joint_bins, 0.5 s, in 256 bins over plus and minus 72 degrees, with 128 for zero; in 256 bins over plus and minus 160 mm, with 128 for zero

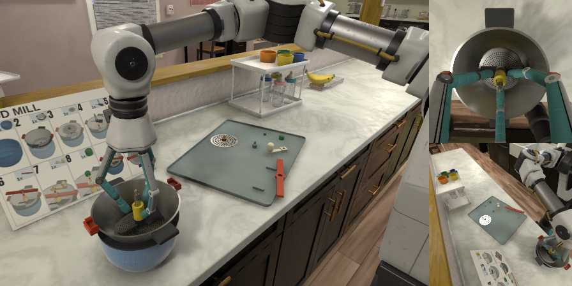R joints 106 -8 -103 74 -72 78 19, 434 245 120, 2 3 -100, -50 -87 -4, 31, tips 0 -22 200, 19 11 199, -19 11 199. Torso joints 402. Base. Camera 24 437 504, 63 -61 -48, -69 -72 2

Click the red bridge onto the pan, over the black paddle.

133 129 133 126 132 134 126 45 128 128 128 129 129 128 128 128 128 128 128 128 128
